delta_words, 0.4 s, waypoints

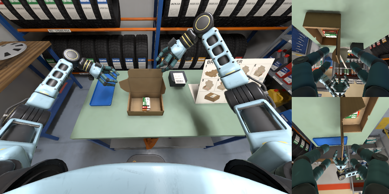R 77 317 427, -64 77 -3, 1 -4 -100, 44, tips 19 -30 131, 19 30 131, -19 30 131, -19 -30 131. L -185 416 420, 79 62 -2, -1 4 100, 45, tips 18 31 131, 19 -31 131, -19 -30 131, -19 30 131. Base. Head 0 55. Camera 1490, 0 82 57, 100 0 0

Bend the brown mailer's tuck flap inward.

R left 27 down 35 close 16t500509500i500492500m500490500r500508500 L right 38 down 28 near 1 close 15t500493500i500508500m500508500r500493500 B500500500
